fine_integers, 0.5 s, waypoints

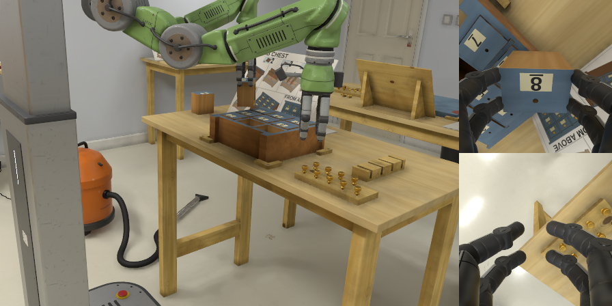R 325 -513 174, 0 1 -100, 71 70 0, 23, tips 18 -19 147, 18 19 147, -18 19 147, -18 -19 147. L 562 -8 195, 6 0 -100, 72 69 4, 69, tips 18 43 146, 18 -42 146, -18 -42 146, -18 43 146. Base. Camera -399 -1126 435, 59 74 -32, 79 -62 4
32487,-51263,17396,-12084,-28948,-89,2251,1834,-1902,14660,1842,1949,14676,-1842,1919,14661,-1842,-1919,14666,56219,-793,19536,12048,28383,335,6927,1847,4301,14641,1842,-4226,14640,-1842,-4232,14642,-1842,4286,14645,0,0,0

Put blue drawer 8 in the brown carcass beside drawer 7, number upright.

32480,-51319,17405,-11972,-29075,-46,2228,1835,-1918,14664,1842,1917,14686,-1842,1995,14670,-1842,-1995,14674,49027,-11247,19713,2566,30389,827,5433,1847,1612,14136,1842,-235,13555,-1842,-146,13557,-1842,63,13448,43,-3,1
